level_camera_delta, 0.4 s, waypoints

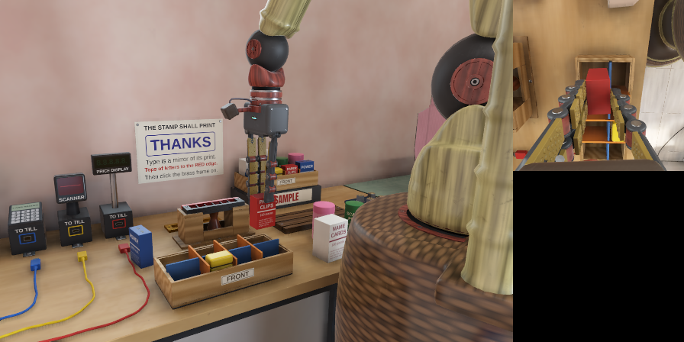R 16 210 742, -2 100 1, 54 2 -84, 29. Camera 1179, 0 22 98, 100 -1 0

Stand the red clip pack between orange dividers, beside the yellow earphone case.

R464519431498506501495
